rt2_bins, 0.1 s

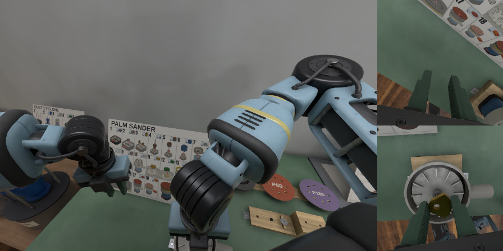R 260 -72 162, 0 -2 -100, -33 -94 1, 31. L 419 122 178, -1 0 -100, -10 -99 0, 26. Base. Head -16 36. Camera 168 -24 565, 77 -22 -59, -28 -96 0

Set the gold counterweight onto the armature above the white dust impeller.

0 128 129 128 127 128 130 212 128 128 128 128 128 128 195 128 128 128 128 128
